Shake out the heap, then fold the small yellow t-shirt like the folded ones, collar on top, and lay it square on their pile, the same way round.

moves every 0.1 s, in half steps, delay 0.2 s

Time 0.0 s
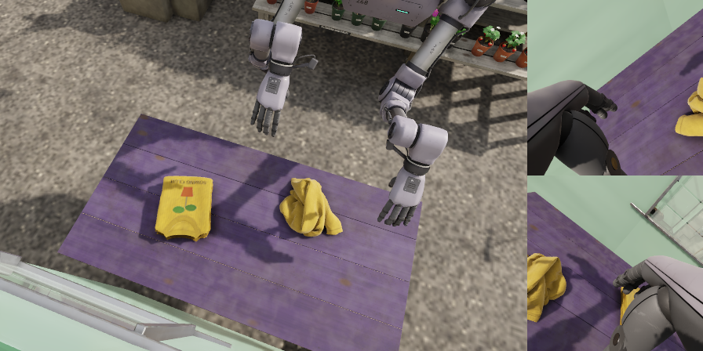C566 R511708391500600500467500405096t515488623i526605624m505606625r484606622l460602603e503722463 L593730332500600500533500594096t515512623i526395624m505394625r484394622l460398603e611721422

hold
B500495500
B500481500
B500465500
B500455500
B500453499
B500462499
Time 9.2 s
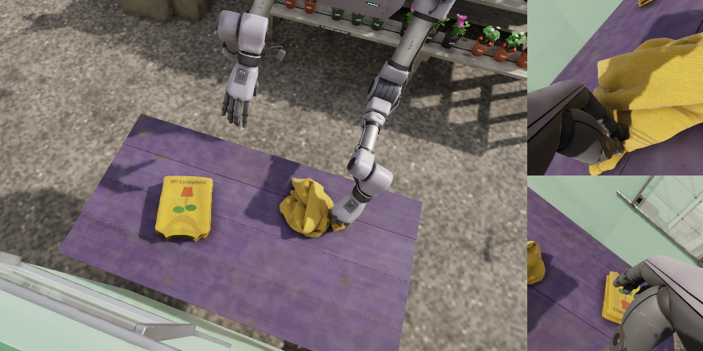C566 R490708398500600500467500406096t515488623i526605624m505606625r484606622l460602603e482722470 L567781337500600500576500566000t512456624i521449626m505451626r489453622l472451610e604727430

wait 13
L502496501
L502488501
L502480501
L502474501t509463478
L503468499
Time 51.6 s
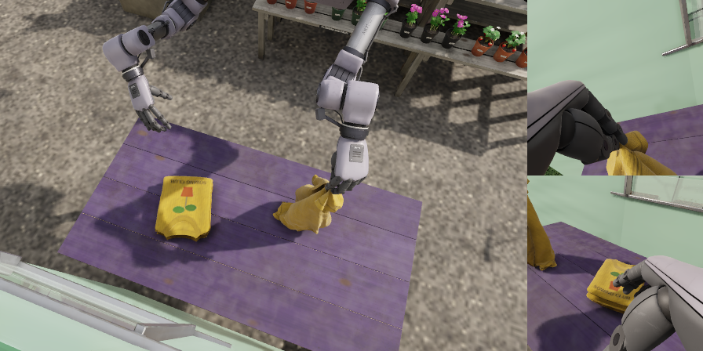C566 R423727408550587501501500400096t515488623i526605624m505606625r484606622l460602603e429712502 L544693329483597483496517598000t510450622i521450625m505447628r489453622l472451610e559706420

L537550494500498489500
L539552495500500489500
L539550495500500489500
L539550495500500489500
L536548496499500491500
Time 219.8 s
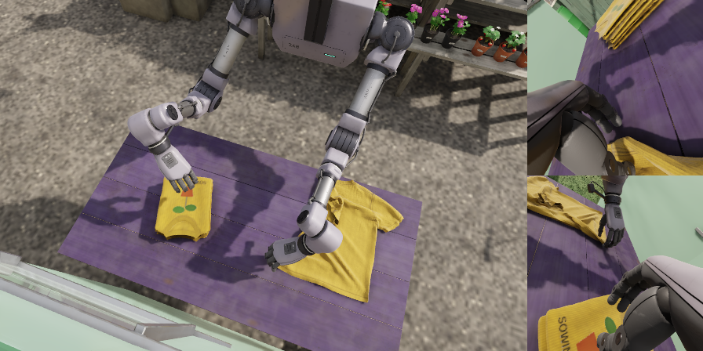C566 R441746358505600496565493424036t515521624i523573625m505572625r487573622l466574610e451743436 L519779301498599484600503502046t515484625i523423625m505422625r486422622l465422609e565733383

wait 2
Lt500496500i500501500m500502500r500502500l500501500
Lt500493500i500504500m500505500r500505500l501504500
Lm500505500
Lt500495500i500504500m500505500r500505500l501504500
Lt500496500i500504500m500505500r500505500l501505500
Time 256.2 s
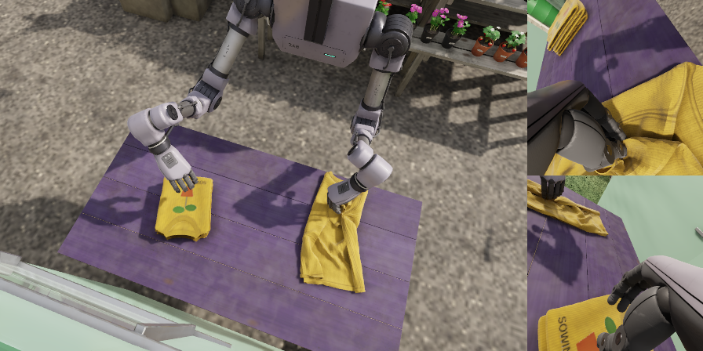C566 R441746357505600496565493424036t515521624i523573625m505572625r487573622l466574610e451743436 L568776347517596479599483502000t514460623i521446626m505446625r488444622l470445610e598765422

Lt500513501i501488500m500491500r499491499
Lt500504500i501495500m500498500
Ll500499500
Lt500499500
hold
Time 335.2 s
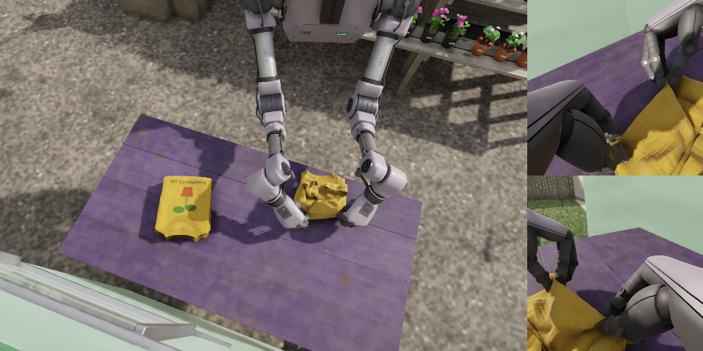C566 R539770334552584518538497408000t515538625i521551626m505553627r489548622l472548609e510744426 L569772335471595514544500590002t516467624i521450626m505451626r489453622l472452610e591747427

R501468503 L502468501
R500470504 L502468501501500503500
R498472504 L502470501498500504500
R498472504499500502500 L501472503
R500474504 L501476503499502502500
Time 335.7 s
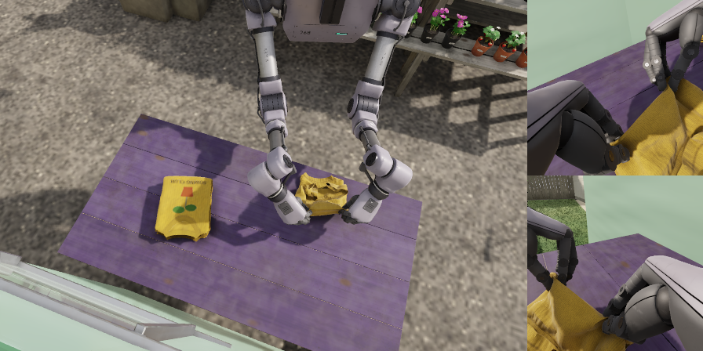C566 R539762335551584518538496408000t515538625i521551626m505553627r489548622l472548609e511744426 L569764336468594513544502590002t516467624i521450626m505451626r489453622l472452610e591746426

R501478503 L500478500501502503500
R500482500 L502482501501500503500
hold
R499496502
L500500500
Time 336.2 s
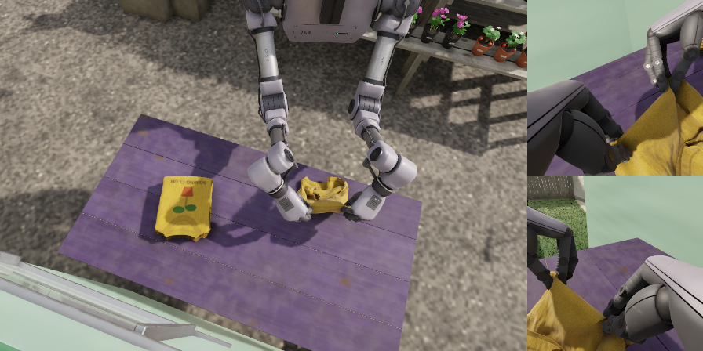C566 R539757336551584518538496408000t515538625i521551626m505553627r489548622l472548609e512743425 L569759336466593513545503589002t516467624i521450626m505450626r489453622l472452610e592745425

hold
hold
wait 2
R500492500 L500492500
R500482500499500502500 L501482498499500502500
R501472498497500501500 L501472498497500501500
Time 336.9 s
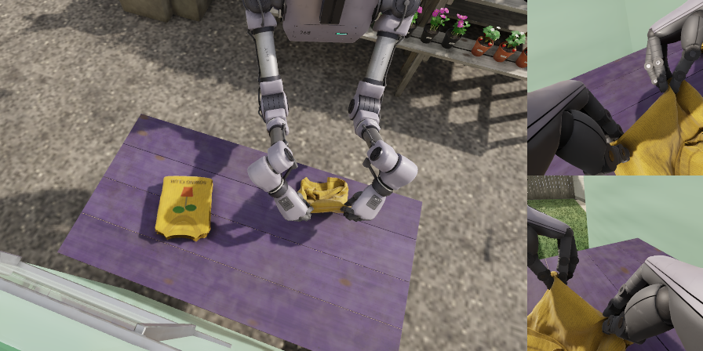C566 R539757336551584518538497408000t515538625i521551626m505553627r489548622l472548609e512743425 L569759336466593513545503589002t516467624i521450626m505450626r489453622l472452610e592745425

R501468498 L501468498497500501500
R498466499497500501500 L501466498
R498464499 L501462498499500502500
R500462500497500501500 L501460498499500502500
R500460500 L501460498
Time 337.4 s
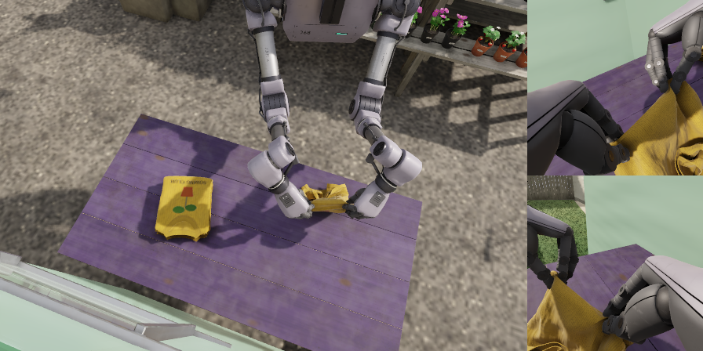C566 R539749336550585516538495408000t515538625i521551626m505553627r489548622l472548609e513741424 L569751336466593512544505589002t516467624i521450626m505450626r489453622l472452610e592743423

R498460499497500501500 L501462498497502501500
R498464499 L501462498
R498464499497500501500 L501464498499500502500
R498468499497500501500 L501468498499500502500
R500472500 L501470498
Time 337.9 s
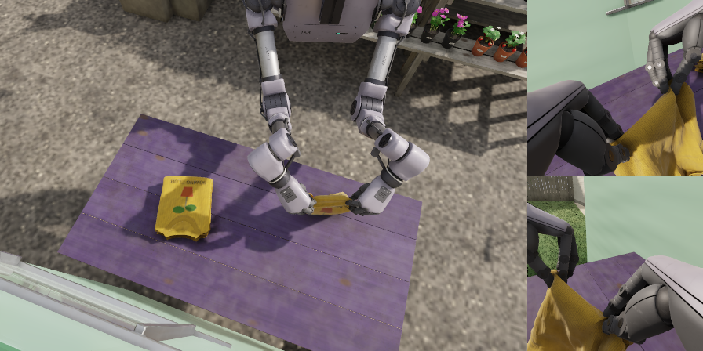C566 R539738335549586514538493408000t515538625i521551626m505553627r489548622l472548609e513738421 L569740335464593511545507589002t516467624i521450626m505450626r489453622l472452610e592739419

R500478500 L503476499499500502500
R500488500 L503486499
hold
hold
hold
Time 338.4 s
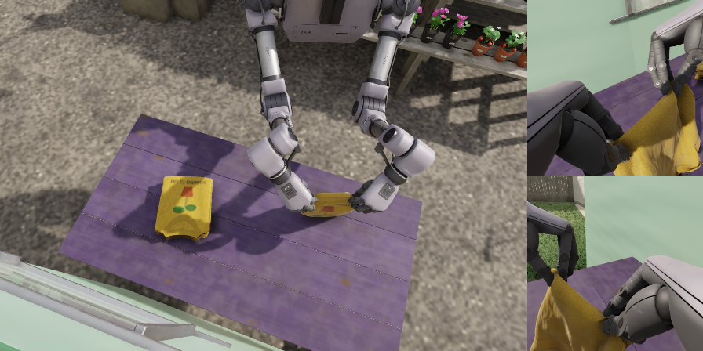C566 R539734335549586513538493408000t515538625i521551626m505553627r489548622l472548609e514736420 L570735335463592510545508589002t516467624i521450626m505450626r489453622l472452610e592737418

L500500500
R498498499
R498490499e500492500 L500492500e499492502
R498476499e500476500 L500476500e499478502
R501460498e500462500 L500460500e500462500
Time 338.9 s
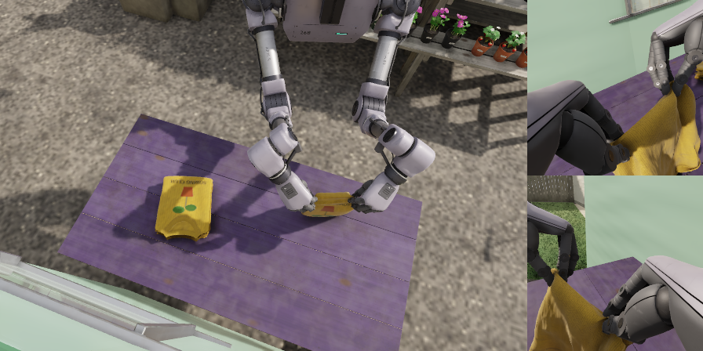C566 R539733335549586513538493408000t515538625i521551626m505553627r489548622l472548609e514736419 L570735335463592510545508589002t516467624i521450626m505450626r489453622l472452610e592737418

R501448498e501454498 L501448498e499454497
R500446500e501454498 L501446498e500452496
R498454499e500458500 L500454500e501456498
R500456500e500458500 L501458503e500458500
R500462500e499460502 L500462500e499460502
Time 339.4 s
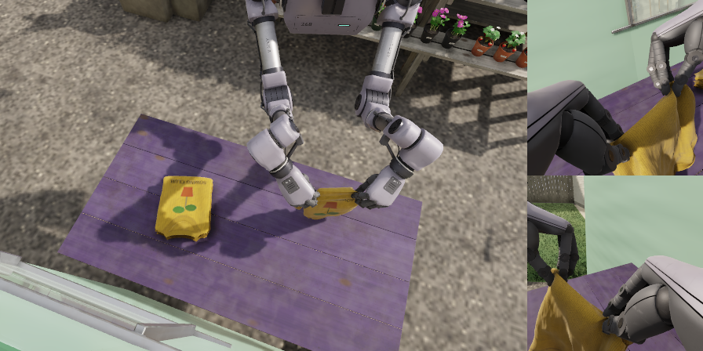C566 R539722335549586513538492408000t515538625i521551626m505553627r489548622l472548609e514727419 L570724335463592510544508589002t516467624i521450626m505450626r489453622l472452610e592728417

R500460500e499460502 L500460500e499460502
R498460499e499460502 L500460500e499460502
R498464499e498462504 L500466500e500462504
R500482500e500474506 L500482500e502474505
L502494501
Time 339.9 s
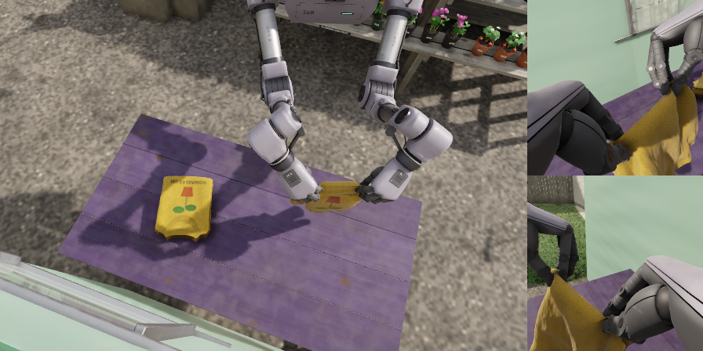C566 R539711335549586513538492408000t515538625i521551626m505553627r489548622l472548609e514715419 L569713335463592510544508589002t516467624i521450626m505450626r489453622l472452610e592717417

hold
hold
hold
hold
hold
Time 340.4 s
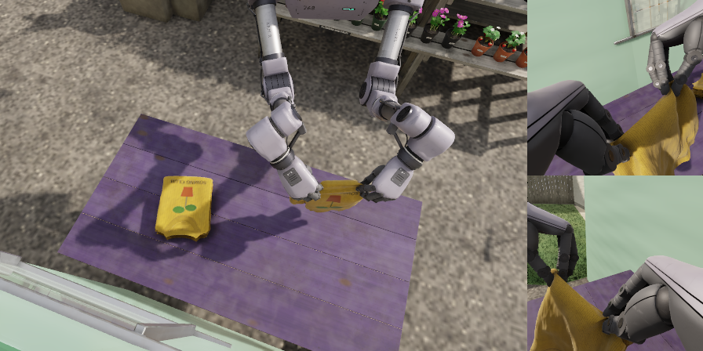C566 R539710335549586513538493408000t515538625i521551626m505553627r489548622l472548609e514712420 L570712335463592510545508589002t516467624i521450626m505450626r489453622l472452610e592714418

hold
hold
hold
hold
hold
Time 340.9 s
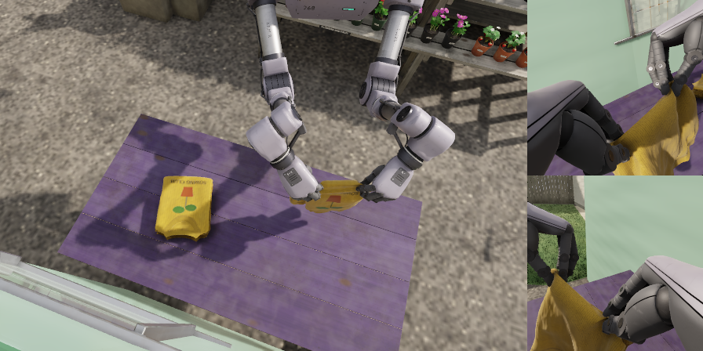C566 R539710335549586513538493408000t515538625i521551626m505553627r489548622l472548609e514712419 L570712335463592510545508589002t516467624i521450626m505450626r489453622l472452610e592714418

hold
B500499500
B499494500
B498486500
B497477500
B496468500
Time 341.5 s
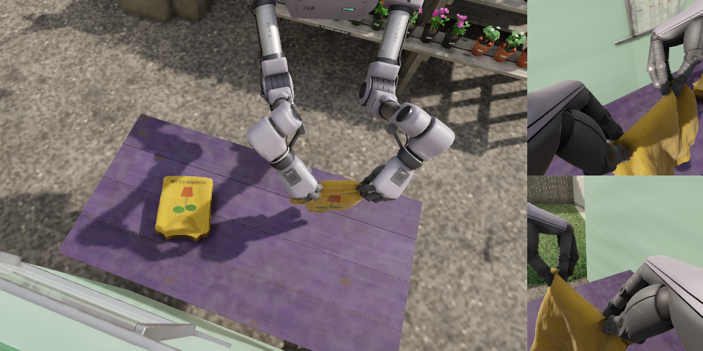C566 R538710335549586513538492408000t515538625i521551626m505553627r489548622l472548609e513712420 L569712335463592510545508589002t516467624i521450626m505450626r489453622l472452610e591714418

B495460500
B494452500
B493445500
B492439500
R496498500 B491436501
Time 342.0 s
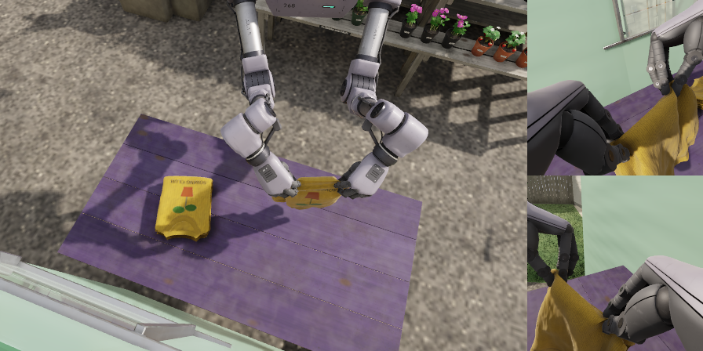C566 R518710339549586513538492408000t515538625i521551626m505553627r489548622l472548609e490712423 L549712338463592510545508589002t516467624i521450626m505450626r489453622l472452610e568714421

B491433501
B491431500
B491428500
B491427500
B491429500
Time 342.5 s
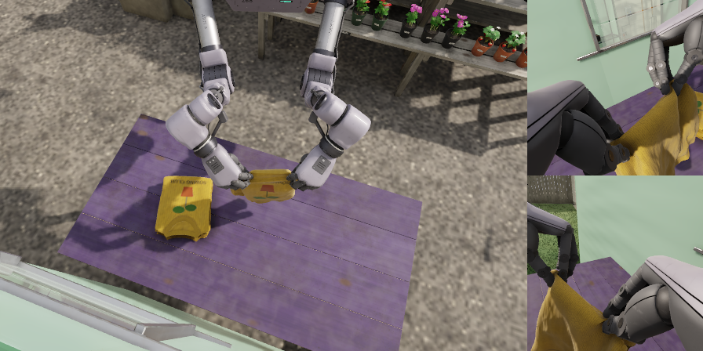C566 R487710344549586513538492408000t515538625i521551626m505553627r489548622l472548609e462712428 L518712343463592510544508589002t516467624i521450626m505450626r489453622l472452610e540714426

B491432500
B491435501
B492439500
B493444500
B494450500
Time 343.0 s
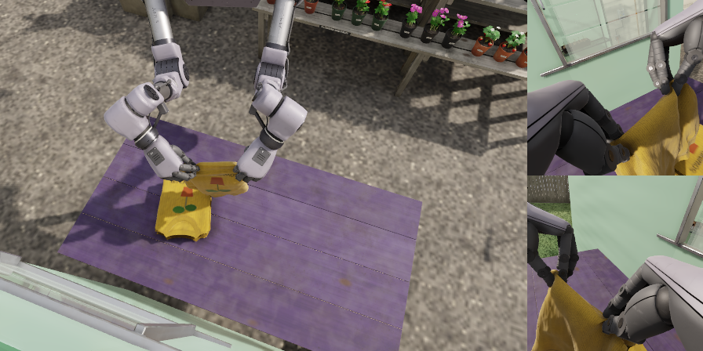C566 R447710350549586513538493408000t515538625i521551626m505553627r489548622l472548609e419712434 L478712350463592510544508589002t516467624i521450626m505450626r489453622l472452610e497714433

B494459500
R504500500498500499500 B495467500
B497475500
B498483500
B499492500
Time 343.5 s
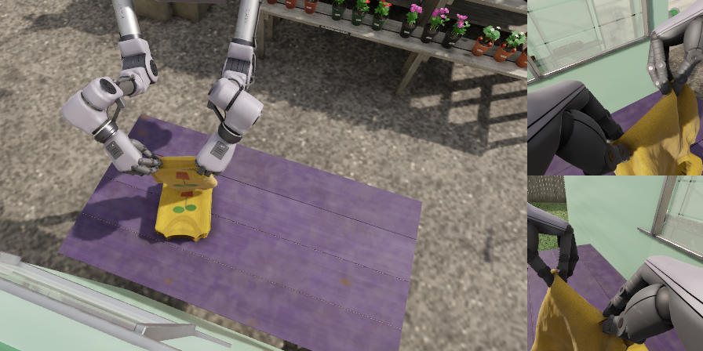C566 R425710353549586513538492408000t515538625i521551626m505553627r489548622l472548609e400712438 L456712353463592510544508589002t516467624i521450626m505450626r489453622l472452610e479714436

hold
hold
hold
hold
hold
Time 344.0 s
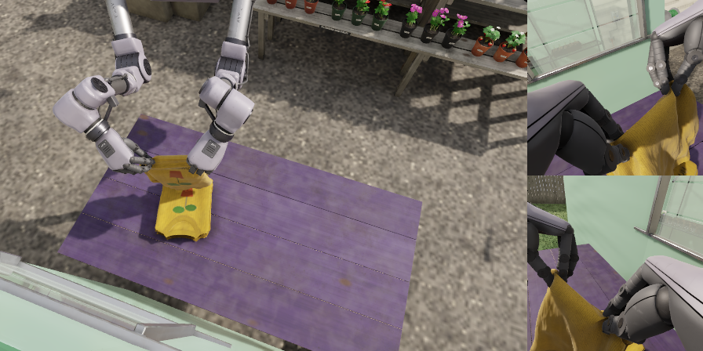C566 R422710354549586513538492408000t515538625i521551626m505553627r489548622l472548609e396712438 L452712354463592510544508589002t516467624i521450626m505450626r489453622l472452610e475714436

hold
hold
R500500500
L500500500
hold
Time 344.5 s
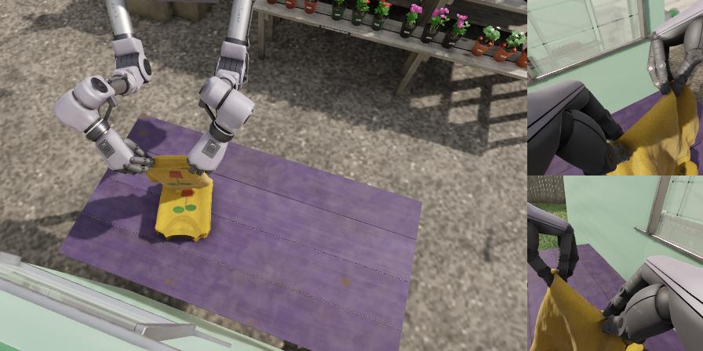C566 R421710354549586513538492408000t515538625i521551626m505553627r489548622l472548609e396712438 L452712354463592510544508589002t516467624i521450626m505450626r489453622l472452610e475714436

hold
hold
hold
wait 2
R499500493497502501500 L499498491497502501500
R497500486493502501500 L499498482494502500500
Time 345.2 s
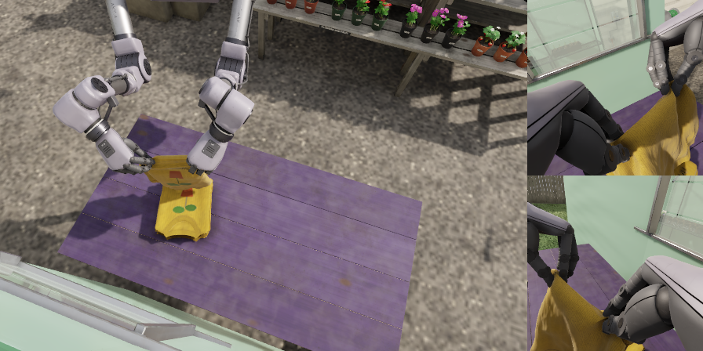C566 R421710354549586513538492408000t515538625i521551626m505553627r489548622l472548609e396712438 L452712354463592510544508589002t516467624i521450626m505450626r489453622l472452610e474714436

R498498480491502501500 L499498476491502501500
R497498477491504501500 L498498473489504500500
R497500475488504502500 L499498471488504502500
R497500475487504501500 L498498469487504501500
R498500473487506501500 L499498467487504501500
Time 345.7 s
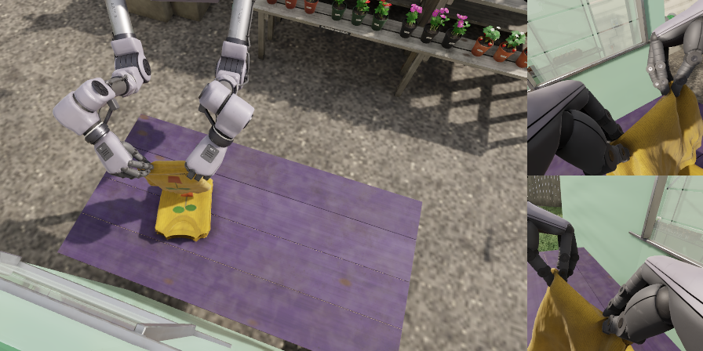C566 R421710349549587506536486408000t515538625i521551626m505553627r489548622l472548609e396712438 L452711348463593505547514587002t516467624i521450626m505450626r489453622l472452610e475712435

R496500472487506501500 L497498466487504501500
R498498469487506501500 L498500464485506500500
R496498468484506502500 L498500462484506502500
R498500469484506502500 L499498461484504502500
R500500470484506502500 L498500462484504502500
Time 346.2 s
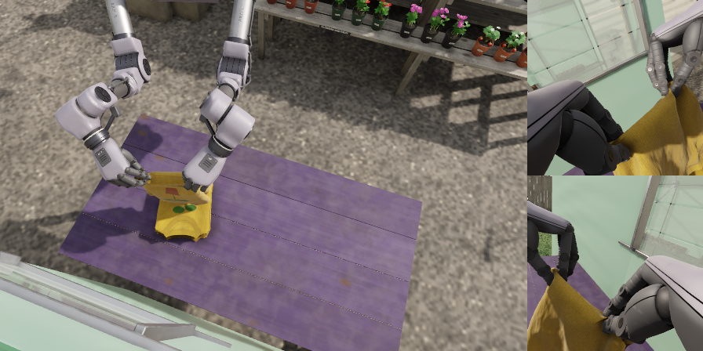C566 R420710341548588493532475409000t515538625i521551626m505553627r489548622l472548609e396711437 L451711339462593495551525583002t516467624i521449626m505450626r489453622l472452610e477709432

R498500469484506502500 L498500462484506502500
R498500469484506502500 L498500462484506502500
R498502469484506502500 L499502461482504501500
R500504470483506504500 L498504462483504504500
R499508471483506504500 L500508465483506504500
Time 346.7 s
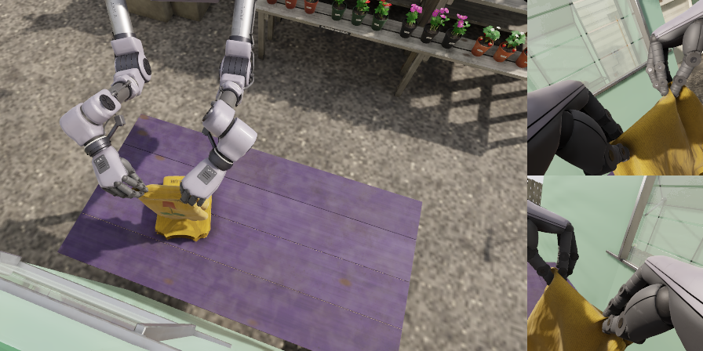C566 R420710333546586479528463411000t515538625i521551626m505553627r489548622l472548609e397711437 L450711328460590485554537576002t516466624i521449626m505450627r489453622l472452610e480705429

R501508472484506502500 L501506466484504502500
R500510474486504503500 L501508468484504502500
R499508476486504503500 L500510470486504503500
R499510476486506503500 L500510470486504503500
R501510477487506501500 L501510472488504503500
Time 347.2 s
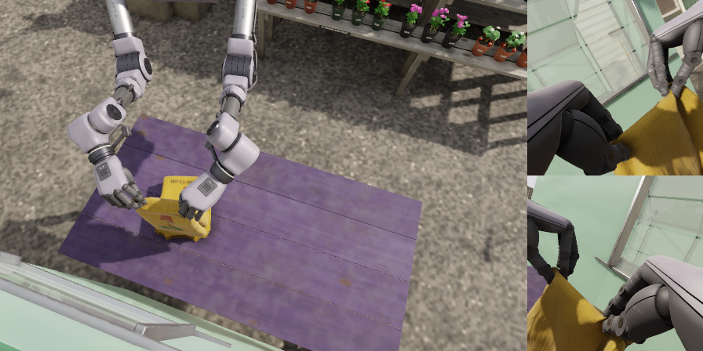C566 R419712324542583464526451417000t515538625i521551626m505553627r489548622l472548609e397710437 L450713318457586473556549567002t516466624i521449626m505450627r489453622l472452610e483699425

R500510480488504502500 L499508476488504502500
R499508482490504502500 L500508478488504502500
R499508482490504502500 L500508480490504502500
R502506486491502501500 L503506484493502501500
R501504492 L502504490
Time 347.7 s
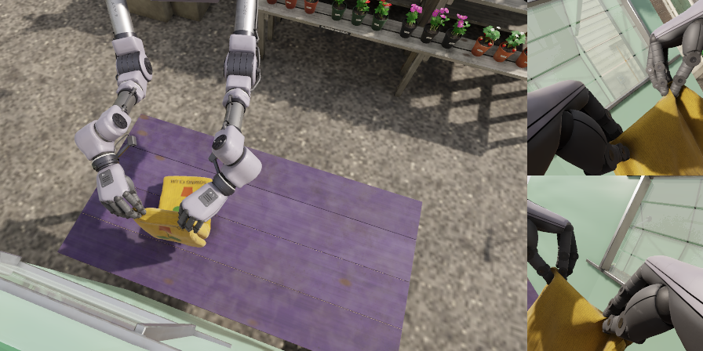C566 R419714318539580454523443421000t514538625i521551626m505553627r489548622l472548609e398710437 L449716312454582466557557559001t516466624i521449626m505450627r489453622l472452610e485691421

L500502496497500501500
hold
hold
hold
hold
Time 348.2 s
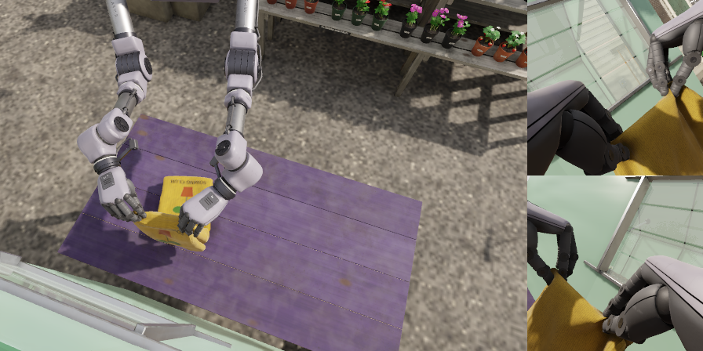C566 R420715317539579452523441422000t514538625i521551626m505553627r489548622l472548609e398710437 L449716310453581464557559558001t516466624i521449626m505450627r489453622l472452610e486689420

hold
hold
hold
hold
hold
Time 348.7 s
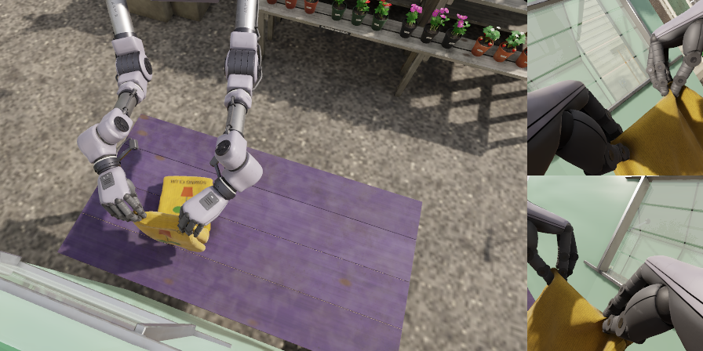C566 R420715317539579452523441422000t514538625i521551626m505553627r489548622l472548609e398710437 L449716310453581464557558558001t516466624i521449626m505450627r489453622l472452610e486689420

hold
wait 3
R499502497 L500502500
R499506493499498502500 L501506498498498499500
R498508490497496501500 L501510498498496499500
R497510492497496501500 L501512498498496499500
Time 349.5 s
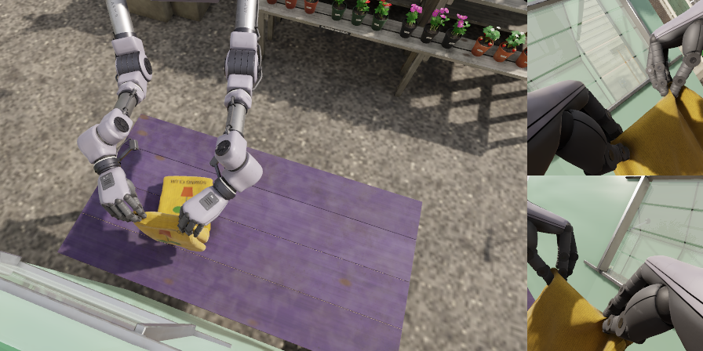C566 R420715317539579452523441422000t514538625i521551626m505553627r489548622l472548609e398710437 L449716310453581464557559558001t516466624i521449626m505450627r489453622l472452610e486689420

R499510493498496499500 L500512500497496501500
R500510494498496499500 L503512499497494501500
R499512493497496501500 L502514501497494501500
R498514495497496501500 L500512500497494501500
R498514495497494501500 L500516500497494501500
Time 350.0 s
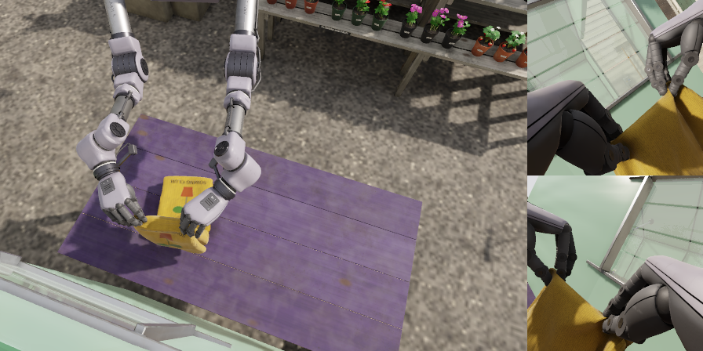C566 R420718315540578452526440425000t514538625i521551626m505553627r489548622l472548609e395709435 L450719309455580460554560559001t516466624i521449626m505450627r489453622l472452610e485692421

R499514497497494501500 L500516500498494499500
R498516499498494499500 L500520504498496499500
R499520502498496499500 L500520506497496501500
R498522504497496501500 L500522511497496501500
R499522508497496501500 L499518513498496499500
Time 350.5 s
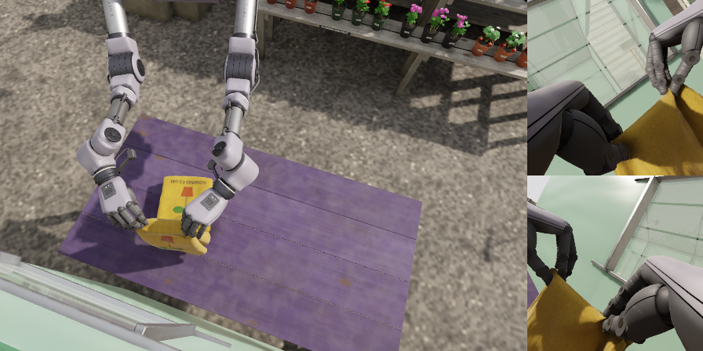C566 R419722314542577452530439427000t514538625i521551626m505553627r489548622l472548609e393708434 L450724310457579457551561560001t516466624i521449626m505450627r489453622l472452610e484697424

R498516510 L500512515498496499500
R500508511500496500500 L500506515
R502502512 L501504518499498502500
R500500515 L503500519499498502500
R500502520498498499500 L501500522498498499500
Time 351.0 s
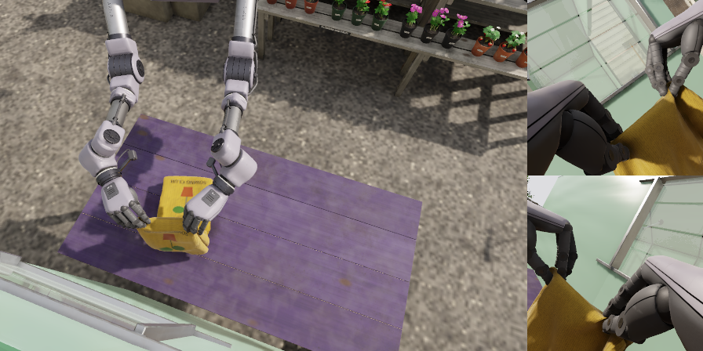C566 R419726317544577453533438429000t514538625i521551626m505553627r489548622l472548609e392710436 L450727314458578454549562561001t516466624i521449626m505450627r489453622l472452610e482707430

R501502524498496499500 L501500524498498499500
R498500525 L499502528500498500500
R498500525499498502500 L500500526500498500500
R502502527499498502500 L501500529500498500500
R502500527500496500500 L501502529497498501500
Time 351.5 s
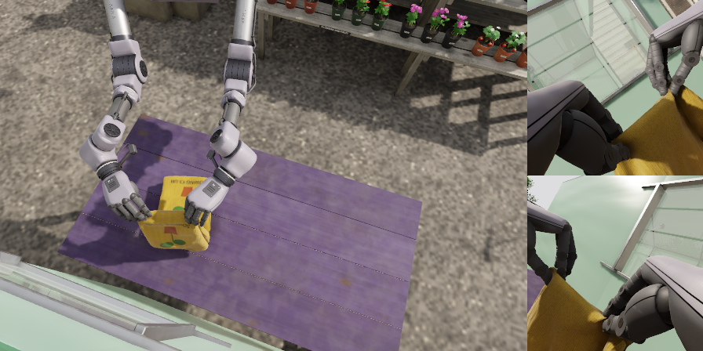C566 R419726322545576453534437430000t514538625i521551626m505553627r489548622l472548609e392715440 L450727320459578453548562562001t516466624i521449626m505450627r489453622l472452610e481714435

R500502526 L502502527497498501500
R499500523498498499500 L501500524500498500500
R501502522498498499500 L501500524500498500500
R500502522 L501502524500498500500
R500504522500498500500 L501504524500498500500
